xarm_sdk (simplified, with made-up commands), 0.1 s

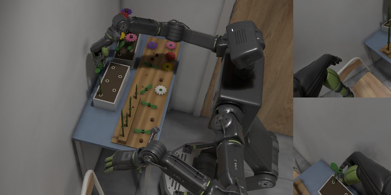R 647 -37 1044, -14 39 -91, 95 32 -1, 4, tips 16 33 124, 15 59 126, 7 44 65, -10 42 58, -22 42 52. L 382 448 1071, 0 0 -100, -100 0 0, 96, tips 15 12 123, 21 -106 124, 4 -106 125, -13 -107 122, -28 -104 102. Base. Camera 221 992 2254, 11 -60 -80, -97 -25 5
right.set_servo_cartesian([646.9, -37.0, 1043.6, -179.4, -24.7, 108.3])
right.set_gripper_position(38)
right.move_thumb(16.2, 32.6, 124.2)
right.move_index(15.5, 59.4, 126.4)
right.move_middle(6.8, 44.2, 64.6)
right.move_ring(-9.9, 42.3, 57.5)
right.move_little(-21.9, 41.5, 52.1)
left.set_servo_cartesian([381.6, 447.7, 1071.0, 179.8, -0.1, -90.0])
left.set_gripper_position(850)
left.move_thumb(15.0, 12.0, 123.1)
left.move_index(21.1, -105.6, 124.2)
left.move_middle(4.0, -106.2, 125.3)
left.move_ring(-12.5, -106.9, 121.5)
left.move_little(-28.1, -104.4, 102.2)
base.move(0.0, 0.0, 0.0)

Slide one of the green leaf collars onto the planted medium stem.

right.set_servo_cartesian([647.6, -27.3, 1026.3, -179.4, -24.7, 108.3])
right.set_gripper_position(0)
right.move_thumb(17.1, 41.5, 121.6)
right.move_index(17.0, 49.6, 122.8)
right.move_middle(6.7, 44.3, 65.3)
right.move_ring(-10.0, 42.0, 57.6)
right.move_little(-21.5, 41.6, 52.1)
left.set_servo_cartesian([381.9, 447.9, 1070.8, 179.8, -0.2, -90.0])
base.move(-0.1, 0.0, 0.0)
